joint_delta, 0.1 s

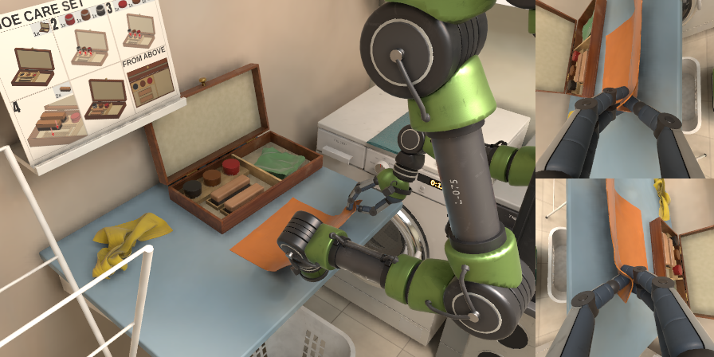R joints 4 -32 114 23 -82 -28, 340 -120 973, 62 50 -60, 69 1 72, 0, tips 0 -2 144, 12 3 147, -12 5 147. L joints 1 -32 114 23 -81 -25, 338 112 972, 62 -50 -60, -69 0 -72, 0, tips 0 6 145, 12 -3 148, -12 -1 147. Torso joints 839. Base. Camera -179 808 1815, 53 -61 -59, -75 -66 -1

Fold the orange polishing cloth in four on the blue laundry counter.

R499505500501491510500t500528480i500474484m500477487 L499504500502496513501t500470481i500526484m500525485 B500500500
